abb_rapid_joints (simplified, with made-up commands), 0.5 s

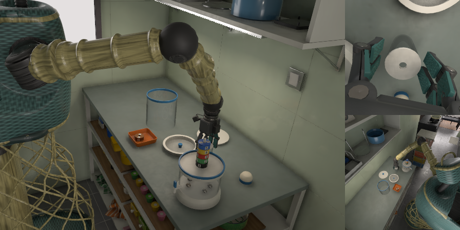R joints 113 34 33 98 -71 -47 -67, 760 -265 99, 0 0 -100, 92 40 0, 73. Torso joints 780. Base. Camera 162 -1319 884, 33 82 -47, 94 -33 7
MoveAbsJ [113.2,34.0,32.9,97.8,-71.3,-46.5,-67.1], v10, fine, tool0;
g_MoveTo 72.6;
Set_torso [779.9];
Set_base [0.0,0.0,0.0];

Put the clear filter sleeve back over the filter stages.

MoveAbsJ [113.2,34.1,33.0,97.8,-71.2,-46.6,-67.7], v10, fine, tool0;
g_MoveTo 15.2;
